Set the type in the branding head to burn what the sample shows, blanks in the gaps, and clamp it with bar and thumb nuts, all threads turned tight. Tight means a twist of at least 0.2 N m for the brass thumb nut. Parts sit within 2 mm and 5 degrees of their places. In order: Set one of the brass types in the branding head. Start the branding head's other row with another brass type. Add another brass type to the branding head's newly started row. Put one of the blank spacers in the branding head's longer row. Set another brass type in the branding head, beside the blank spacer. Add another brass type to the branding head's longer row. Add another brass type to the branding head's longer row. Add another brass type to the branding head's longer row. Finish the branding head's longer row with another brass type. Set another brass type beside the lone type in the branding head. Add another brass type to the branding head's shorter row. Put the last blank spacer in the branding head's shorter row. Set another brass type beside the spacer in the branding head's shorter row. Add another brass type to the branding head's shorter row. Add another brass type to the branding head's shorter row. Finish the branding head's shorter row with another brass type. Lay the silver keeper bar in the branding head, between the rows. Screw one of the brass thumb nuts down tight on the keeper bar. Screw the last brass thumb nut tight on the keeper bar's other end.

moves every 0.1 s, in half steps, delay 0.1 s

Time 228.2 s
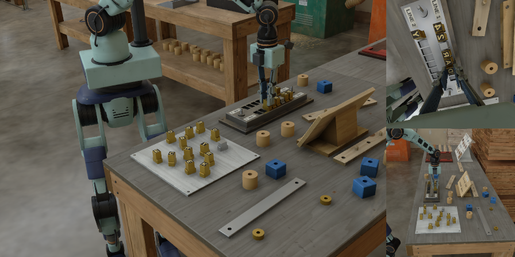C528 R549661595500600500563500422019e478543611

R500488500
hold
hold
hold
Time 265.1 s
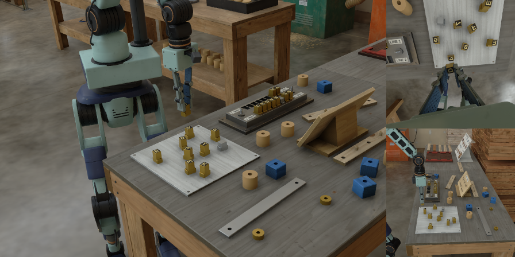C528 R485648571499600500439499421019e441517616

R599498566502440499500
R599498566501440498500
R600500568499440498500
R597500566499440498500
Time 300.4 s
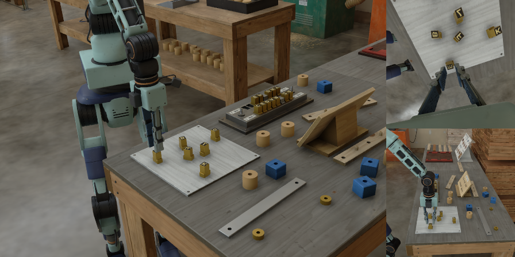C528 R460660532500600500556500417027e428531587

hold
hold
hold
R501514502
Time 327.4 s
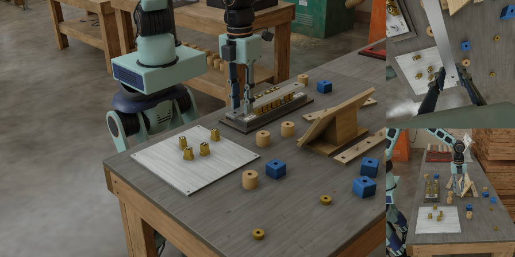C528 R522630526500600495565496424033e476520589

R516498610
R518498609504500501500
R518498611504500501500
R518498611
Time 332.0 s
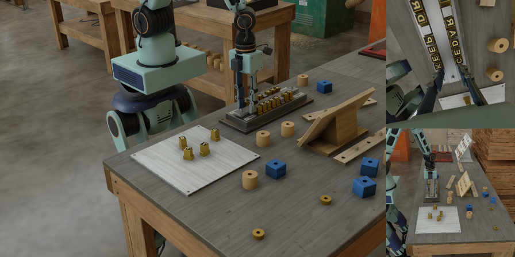C528 R532663591500600497563497422041e490518604

R500494500
R500484500
R500472500
R500462500
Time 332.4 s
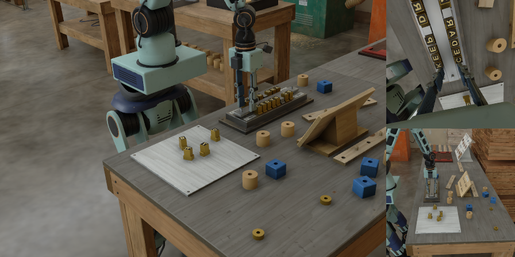C528 R532661591500600497563497422041e488517605

R500458500
R500462500
R500476500
hold
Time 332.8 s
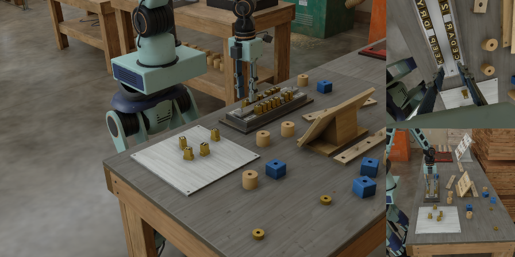C528 R532653591500600496563497422041e482514610

hold
hold
B503502500
B512509499
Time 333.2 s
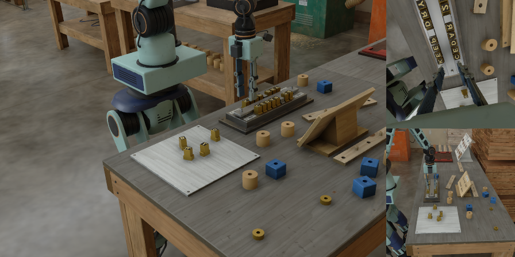C528 R532652591500600497563497422041e481513610

B525517498
B534524497
B536525498
B530521498
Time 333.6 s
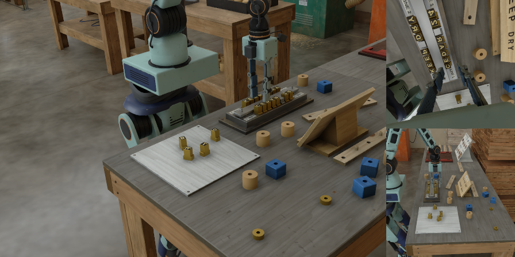C528 R545652586500600497563497422041e491513607

B519513499
hold
hold
hold
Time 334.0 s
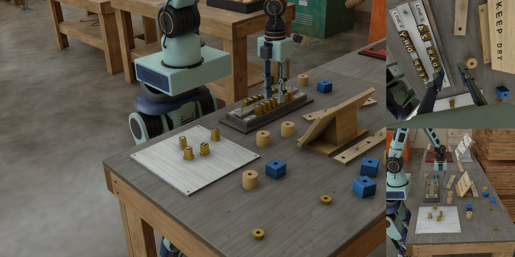C528 R553652584500600497562498422041e502513604

hold
hold
hold
R500474500500502500494
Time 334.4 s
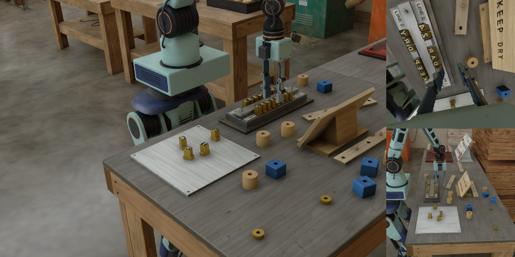C528 R552652584500600497562498422041e502513604

R500446494500504500500
R504424470500512500500
R509418442500524500500
R514440409502534501500
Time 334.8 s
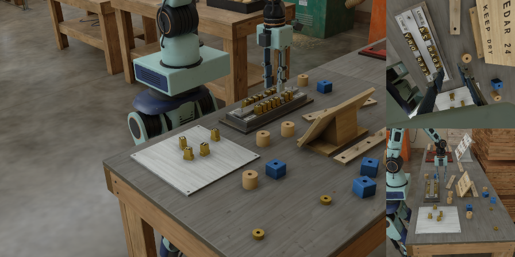C528 R553640580500600496557497418041e496511610

R517470387502538501500
R519492372502542499500
R519498372500542500500
R517500373498542501500
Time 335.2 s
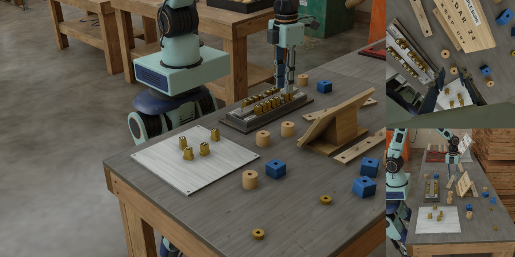C528 R556633556499600499531499405035e498513601

R518502370498542501500
R517502373499542498500
R517502373499542498500
R517502373498542499500
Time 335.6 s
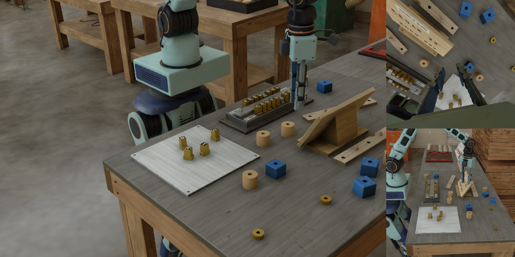C528 R560633528499600500499500400035e506521585

R519502374498542499500
R519502374498542499500
R518504377498540499500
R517518383498538499500
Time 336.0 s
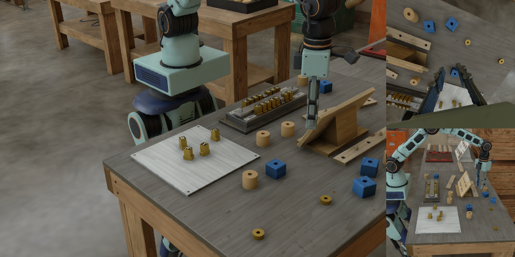C528 R564633501499600501468500405035e514536569

R516532394498536499500
R515560413498538499500
R512592437498540499500
R506610463498534499500
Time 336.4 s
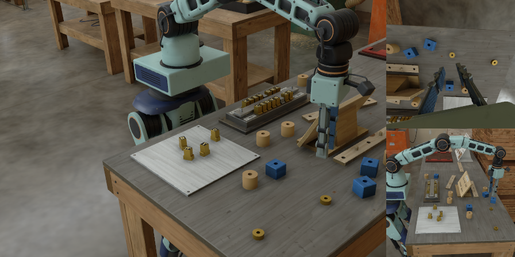C528 R567643480499600501442500418035e521559554

R506610484498524499500
R503590497498514499500
R502566501
R500540500
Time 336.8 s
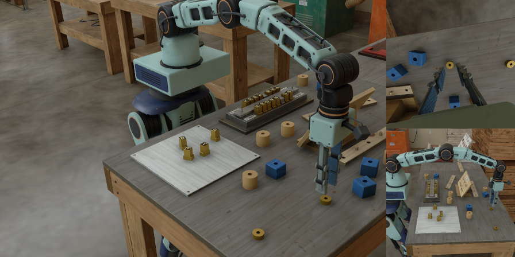C528 R568664476499600501430500429035e524574550

R500516500
R500504500
hold
hold
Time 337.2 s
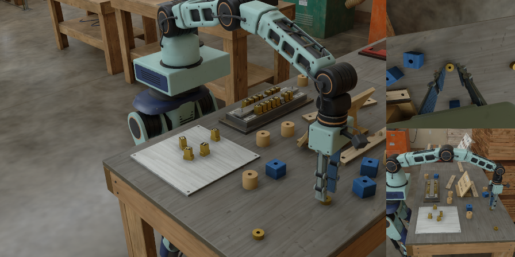C528 R568668476500600500430500428035e524576549

hold
R502508501500490500500
R503520503500480500500
R503524503500476500500
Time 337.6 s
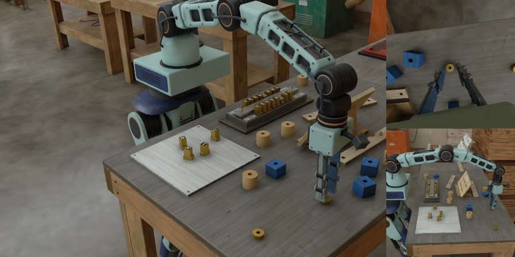C528 R568669477500600500434500425035e524576549

R502522501500480500500
R500514500500488500500
R500508500
hold
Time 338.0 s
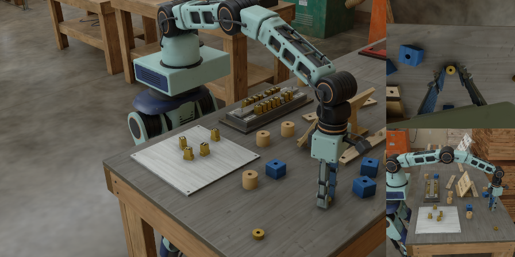C528 R568673477500600500444500417035e524579549

hold
R500500500500500500465
hold
hold
hold
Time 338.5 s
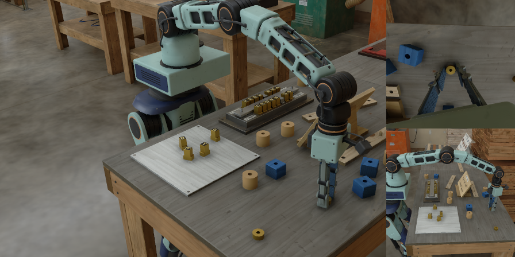C528 R568673477500600500444500417028e524579549

hold
hold
hold
hold
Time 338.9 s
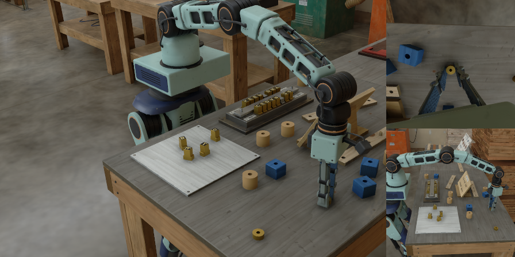C528 R568673477500600500444500417025e524579549

R500492500
R500484500
R500470500
R500458500
R500430500500494500500
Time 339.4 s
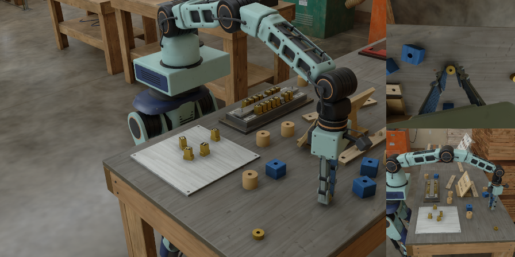C528 R568670477500600500444500417025e524577549

R501406502500486500500
R501386510500468500500
R501382525502450499500
R501398556502438501500
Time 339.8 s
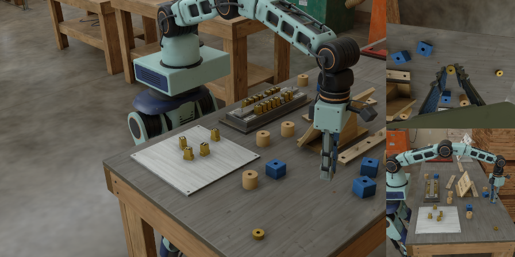C528 R568651478500600499454500411025e522567552

R504424588501430502500
R506454612500426500500
R507480625502428499500
R506496627502426501500
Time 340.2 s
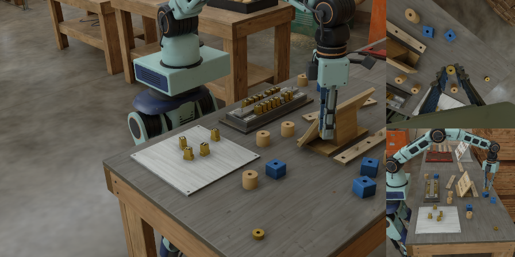C528 R569634495501600499504499400025e517544563

R507500631502426501500
R507500631502426501500
R506500627502428501500
R506500627502428501500
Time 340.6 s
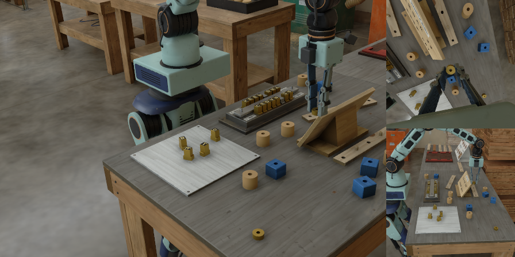C528 R571633523501600499556499417025e510529576

R506498627502428499500
R504498628500426500500
R505498629501426502500
R507500629502426501500
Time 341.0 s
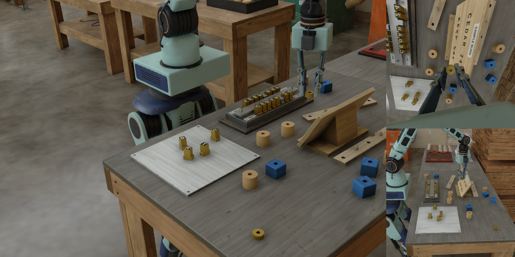C528 R572633551501600499591499460025e505520588

R509500628502426501500
R507500629502426499500
R507498629502428499500
R507498629502428499500
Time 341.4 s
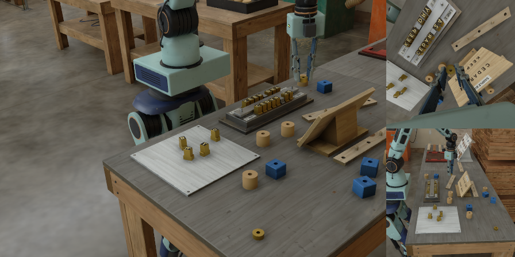C528 R573633579500600499599500515025e502515598

R506500627502428501500
R506504627502426501500
R507512625502430499500
R506538612502442499500
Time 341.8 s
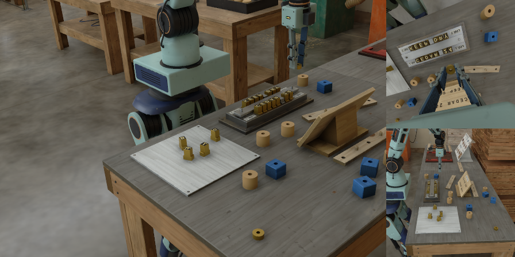C528 R575634606500600499576500565025e503514604

R505564592502456499500
R504576553502476499500
R501574518502490499500
R499558502
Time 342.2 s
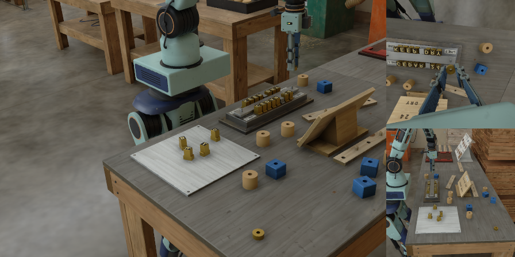C528 R576646625500600499550501587025e514518602

R499542498
R500530500
R500524500
R500514500
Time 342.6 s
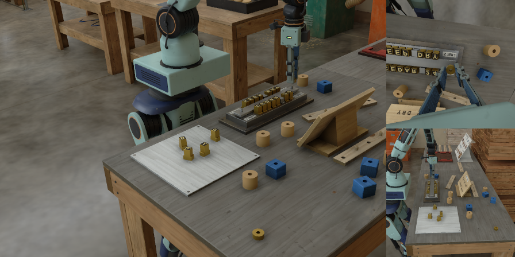C528 R576656626500600500549500587025e522522600

hold
hold
R500500500
hold
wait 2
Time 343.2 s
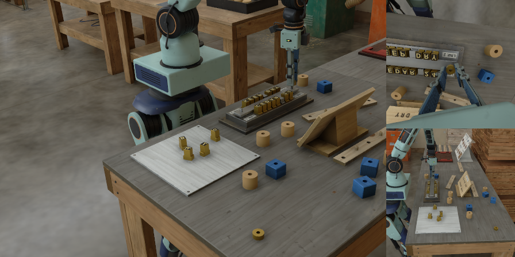C528 R576658626500600500549500587025e523523600

R499502498
R497506497
R496510499
R498510501
R500510500
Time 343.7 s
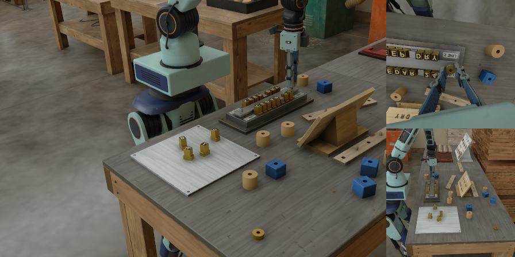C528 R575659625500600500549500587025e523523599

R500510500
R500508500
R500504500
R500500500
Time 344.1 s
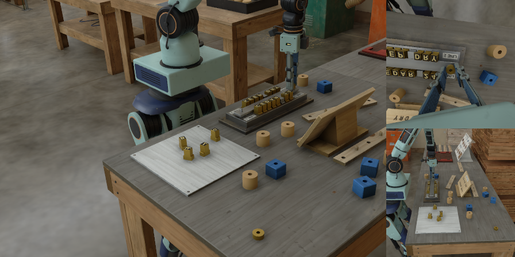C528 R575661625500600500549500587025e525524599

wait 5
R500500500500548500500
R500500500500598500500
R500500500500614500500
R499500498500614500500
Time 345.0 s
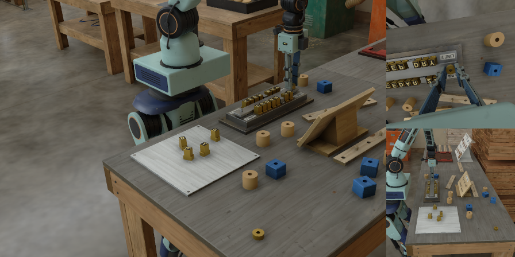C528 R575661626500600500577500564025e525523603

R499500498500616500500
R498502499500614500500
R497502497500614500500
R497502497501616502500
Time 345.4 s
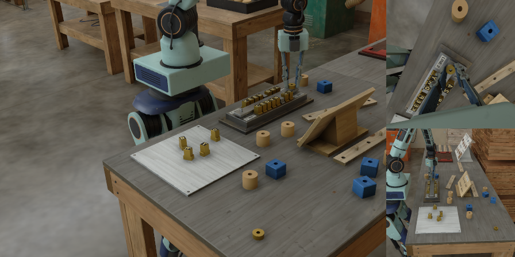C528 R575661626501600500599499484025e524521611

R497502497501618502500
R497502497500616500500
R497502497501616502500
R497502497501616502500
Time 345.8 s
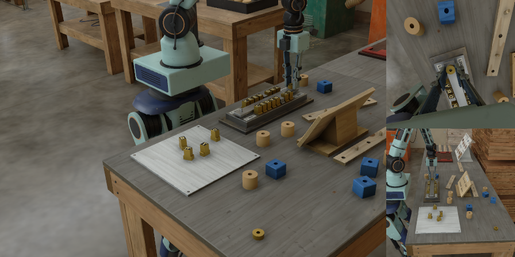C528 R576661626501600500550499414025e524520618

R495502497501616502500
R495502497500616500500
R495502497500614500500
R495502497500616500500
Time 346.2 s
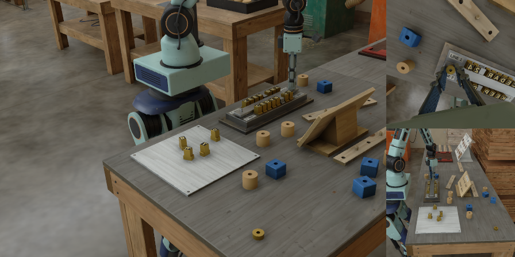C528 R576661626501600500466500406025e524520625

R495502497502616499500
R495502497502616499500
R497502497500614500500
R497500497500614500500
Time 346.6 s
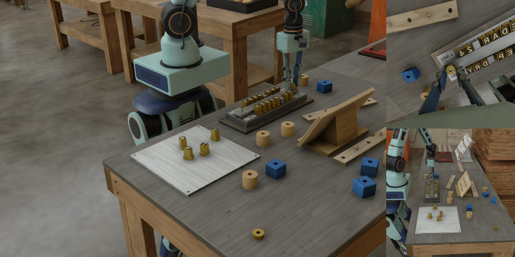C528 R576661626501600500406501466025e524520631

R497500497500616500500
R497500497500616500500
R497500497500616500500
R497500497500608500500
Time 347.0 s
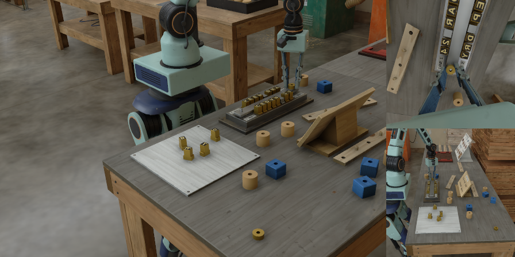C528 R575661626500600500413500549025e524521638

R499500496500566500500
R499500496498524501500
hold
hold
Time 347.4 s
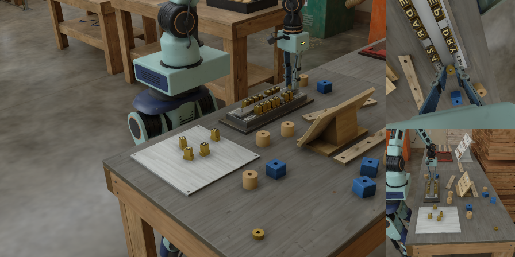C528 R575661626500600500449500586025e524522643

R500500500500500500500
hold
hold
hold
R500500500500498500512
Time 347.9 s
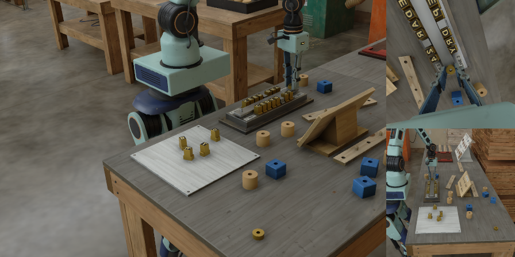C528 R575661626500600500450500587025e524522643

hold
R500500500500500500500
hold
R500500500500496500500
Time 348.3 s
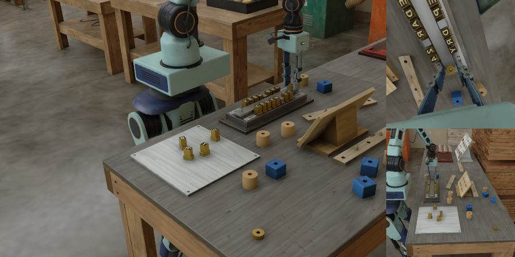C528 R575661626500600500450500586037e524522642

R499500498500460500500
R497502497498416501500
R497502497498392501500
R500500500501388502500
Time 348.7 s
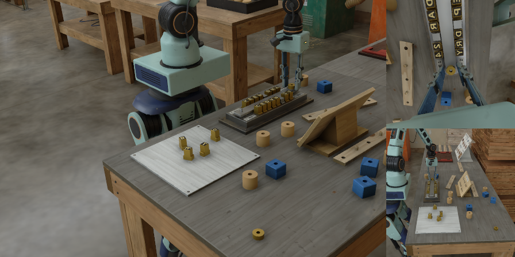C528 R575661626500600499419501559037e524521640

R500498500501388502500
R500500500500386500500
R500500500500386500500
R500500500500388500500
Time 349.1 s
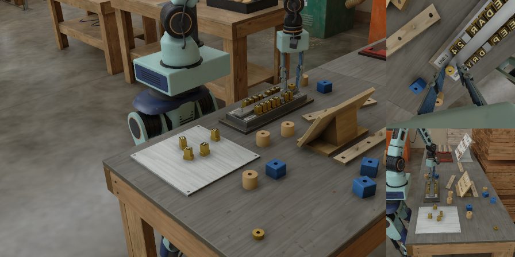C528 R575661625500600500403500477037e524520633

R502500499500388500500
R500500500501386502500
R501500502501388502500
R501500502500390500500
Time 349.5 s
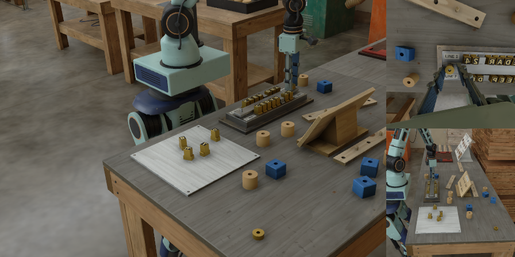C528 R575661625500600500453500412037e524520626

R500500500500388500500
R500500500500386500500
R501500502500388500500
R501500502500388500500
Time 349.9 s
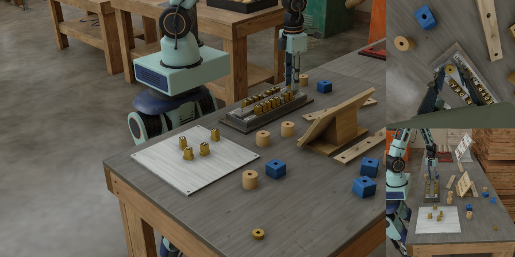C528 R575661625500600500535500406037e524520619

R500500500500386500500e501504475
R500500500500388500500
R501500502500388500500
R500500500500388500500
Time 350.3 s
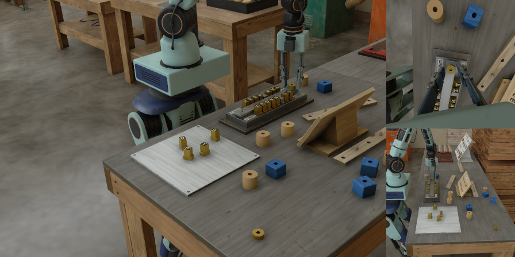C528 R575661626500600500594500465037e525521613

R500500500500386500500
R498500501500388500500
R500500500499388498500
R500502500499390498500
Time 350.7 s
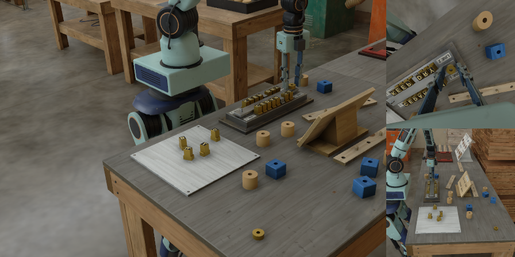C528 R575661626500600500588500547037e525523605

R500500500500414500500
R498500501500448500485
R501500502500476500500
hold
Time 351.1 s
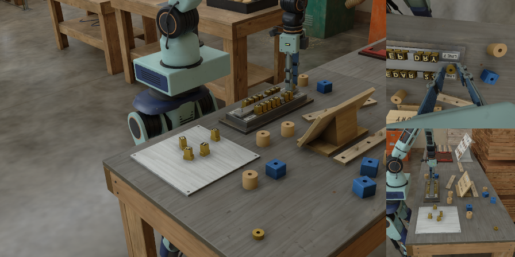C528 R575661625500600500550500587036e525525599

R500500500
R500500500500504500500
R500500500500540500500
R500500500500586500496
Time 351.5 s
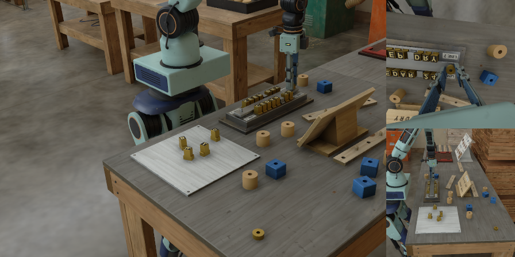C528 R575661626500600500553500585026e525525598

R500500500500610500500
R499502498500616500500
R499502498500616500500
R499502498501616502500
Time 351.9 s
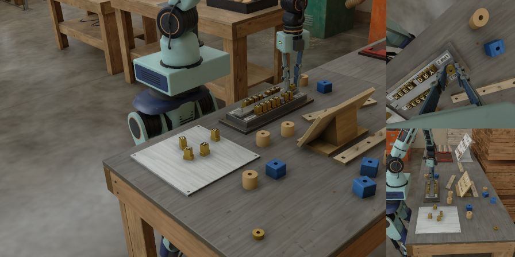C528 R575661626500600500598500520026e525522606

R499502496501614502500
R497502497500616500500
R497502497500618500500
R497502497501614502500
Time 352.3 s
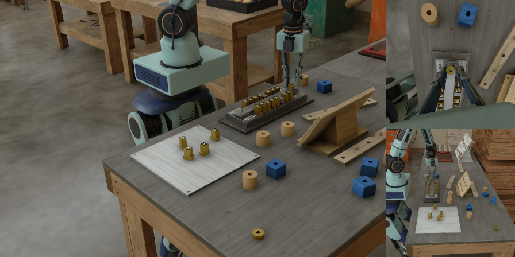C528 R576661626501600500578500437026e525521613

R497502497499614502500
R497502497499616502500
R495502497501616502500
R495502497500614500500
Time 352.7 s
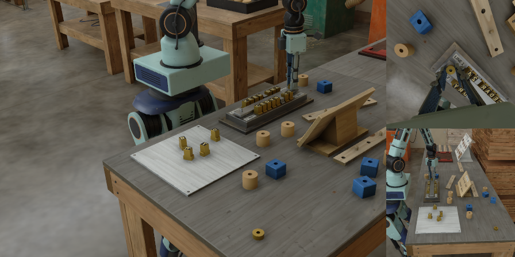C528 R576661626501600500503500400026e525520620

R495502497501616502500
R495502497501616502500
R495502497501616502500
R495502497500616500500
